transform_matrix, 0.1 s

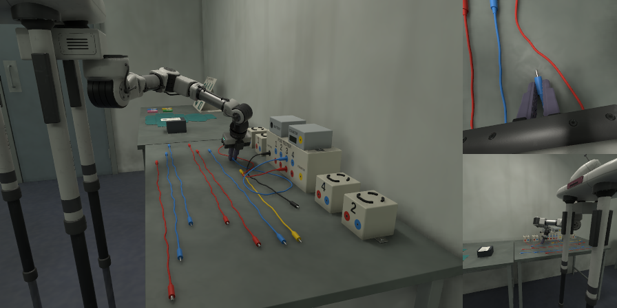R 684 167 837, -5 43 -90, 99 12 0, 11. Base. Camera 349 -1072 1239, 25 93 -29, 97 -26 -1
matrix: -0.105 0.993 -0.053 0.684 0.896 0.117 0.429 0.167 0.432 -0.003 -0.902 0.837; gripper: 0.011
base: 0.000 0.000 0.000

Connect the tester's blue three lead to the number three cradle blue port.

matrix: -0.081 0.996 -0.042 0.685 0.898 0.091 0.430 0.166 0.432 -0.003 -0.902 0.857; gripper: 0.000
